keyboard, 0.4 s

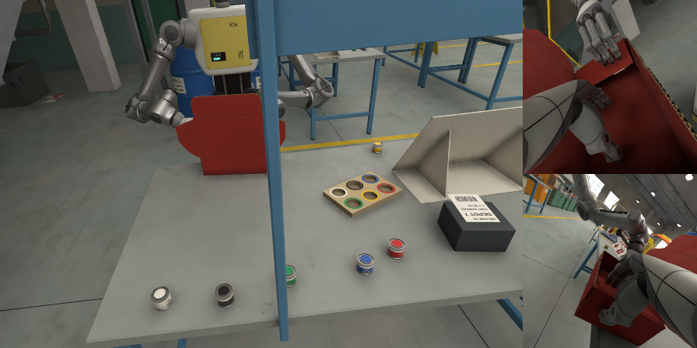R -239 543 1104, 38 92 -4, 92 -39 -11, 53, tips 13 17 134, 25 85 136, 7 86 135, -12 86 132. L -96 592 1036, -1 100 -1, 98 1 19, 90, tips 10 3 134, 25 -103 136, 7 -104 134, -11 -105 131. Base. Camera 1409, -4 54 84, 100 8 0

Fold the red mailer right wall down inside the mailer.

R> d3 f10 s1 i1 j11 x1 middle 0 -1 0 L> x1
